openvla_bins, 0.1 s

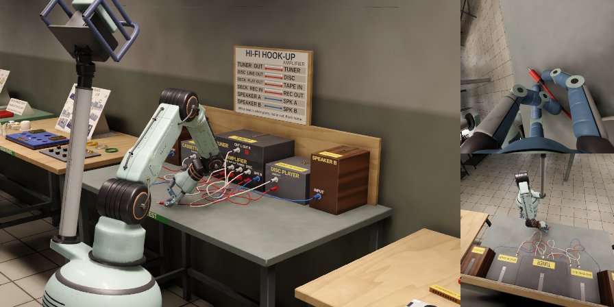R -241 179 2292, -69 65 32, 69 72 4, 26, tips 0 28 102, 16 7 146, -16 7 146. Base. Camera 745, 0 -97 -24

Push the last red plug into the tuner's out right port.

128 128 128 128 128 128 20 128 128 128 125 124 123 131 123 123 128 128 128
